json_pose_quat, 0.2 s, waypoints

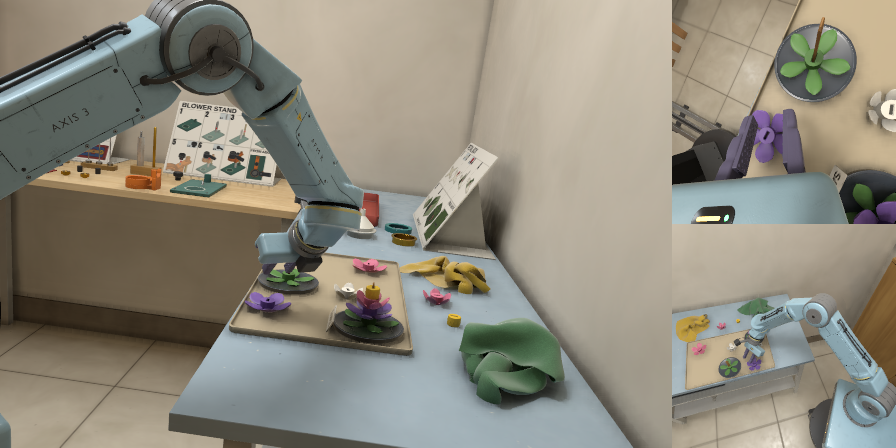R 665 -15 74, 22 65 -72, 95 -32 0, 31. Base. Camera -18 -666 389, 76 61 -24, 65 -75 12
{"arm": {"position": [0.665, -0.015, 0.074], "rotation": [0.217, -0.756, -0.539, -0.301], "gripper": 0.031}, "base": [0.000, 0.000, 0.000]}

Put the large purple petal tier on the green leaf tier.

{"arm": {"position": [0.643, -0.021, 0.060], "rotation": [0.248, -0.684, -0.633, -0.266]}}
